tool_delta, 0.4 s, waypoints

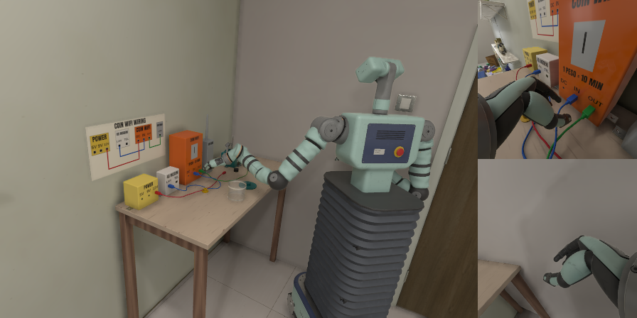R 625 500 1540, -76 50 42, 48 0 88, 17, tips 13 19 104, 13 60 105, 5 37 63. L -129 555 1372, -48 72 50, 73 1 68, 17, tips 13 -19 104, 13 -60 105, 6 -37 62. Base. Camera 641, 2 33 94, 100 -7 0

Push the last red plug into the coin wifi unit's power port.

R500500500500500500499t500500500i500500500m500500500 L506542502463497541501t500500500i500500500m500500500 B500500500
